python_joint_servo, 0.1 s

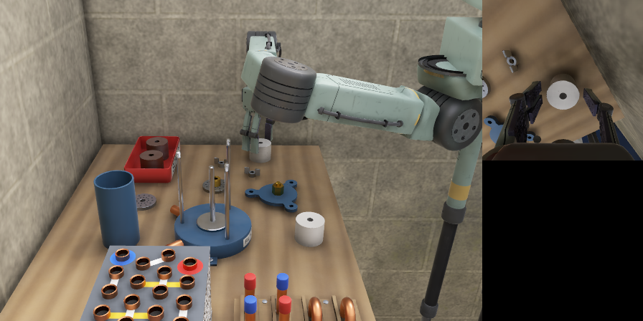R joints -29 104 87 116 -105 -87 -57, 596 -221 45, -1 0 -100, -52 -86 0, 74. Torso joints 619. Base. Camera 564 933 568, 6 -89 -45, -100 -7 0
arm.servo_j([-0.500, 1.822, 1.512, 2.030, -1.827, -1.514, -0.988])
arm.gripper.move(0.074)
torso.move(0.619)
base.move(0.000, 0.000, 0.000)

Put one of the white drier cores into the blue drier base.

arm.servo_j([-0.500, 1.818, 1.517, 2.036, -1.819, -1.509, -0.993])
